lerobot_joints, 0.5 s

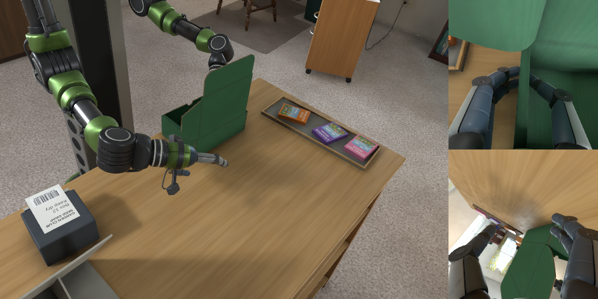R joints 11 9 86 74 -67 133, 586 -118 100, 8 71 -70, -78 -39 -49, 92, tips 0 -55 146, 12 54 147, -12 53 147. L joints 5 -24 110 55 -60 49, 462 161 25, 72 -3 -69, -3 -100 1, 4, tips 0 10 145, 12 -12 146, -12 -12 146. Torso joints 693. Base. Camera 1005 -579 746, -45 57 -68, 73 68 9
{"right_j1.pos": 10.8, "right_j2.pos": 9.0, "right_j3.pos": 85.7, "right_j4.pos": 74.2, "right_j5.pos": -67.3, "right_j6.pos": 132.9, "right_grip.pos": 73, "right_thumb_x.pos": 0.0, "right_thumb_y.pos": -55.0, "right_thumb_z.pos": 145.7, "right_index_x.pos": 11.5, "right_index_y.pos": 53.7, "right_index_z.pos": 146.7, "right_middle_x.pos": -11.5, "right_middle_y.pos": 53.5, "right_middle_z.pos": 146.7, "left_j1.pos": 4.6, "left_j2.pos": -23.5, "left_j3.pos": 110.2, "left_j4.pos": 54.8, "left_j5.pos": -59.6, "left_j6.pos": 48.7, "left_grip.pos": 3, "left_thumb_x.pos": 0.0, "left_thumb_y.pos": 9.8, "left_thumb_z.pos": 144.6, "left_index_x.pos": 11.5, "left_index_y.pos": -11.8, "left_index_z.pos": 145.9, "left_middle_x.pos": -11.5, "left_middle_y.pos": -11.7, "left_middle_z.pos": 145.9, "t1.pos": 692.7, "forward.pos": 0.0, "left.pos": 0.0, "turn_left.pos": 0.0}

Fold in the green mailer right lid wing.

{"right_j1.pos": 11.0, "right_j2.pos": 19.5, "right_j3.pos": 63.0, "right_j4.pos": 95.1, "right_j5.pos": -76.0, "right_j6.pos": 149.4, "right_grip.pos": 73, "right_thumb_x.pos": 0.0, "right_thumb_y.pos": -55.5, "right_thumb_z.pos": 145.0, "right_index_x.pos": 11.5, "right_index_y.pos": 54.0, "right_index_z.pos": 146.6, "right_middle_x.pos": -11.5, "right_middle_y.pos": 53.8, "right_middle_z.pos": 146.6, "left_j1.pos": 5.0, "left_j2.pos": -23.6, "left_j3.pos": 107.8, "left_j4.pos": 57.4, "left_j5.pos": -58.0, "left_j6.pos": 44.2, "left_grip.pos": 0, "left_thumb_x.pos": 0.0, "left_thumb_y.pos": -1.8, "left_thumb_z.pos": 139.1, "left_index_x.pos": 11.5, "left_index_y.pos": -2.9, "left_index_z.pos": 142.6, "left_middle_x.pos": -11.5, "left_middle_y.pos": -2.9, "left_middle_z.pos": 142.5, "t1.pos": 691.6, "forward.pos": 0.1, "left.pos": 0.1, "turn_left.pos": 0.0}
